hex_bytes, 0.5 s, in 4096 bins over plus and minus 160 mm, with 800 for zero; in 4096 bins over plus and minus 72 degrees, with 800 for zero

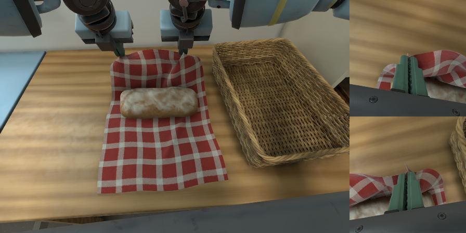R 23 294 428, -1 91 42, 100 0 3, 3. L -153 292 417, -1 90 43, 100 -1 3, 2. Base. Camera 440, 0 83 56, 100 0 0

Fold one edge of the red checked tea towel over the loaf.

2F17FC6837FD89180BFFF2C87F267C808882808F43800800800
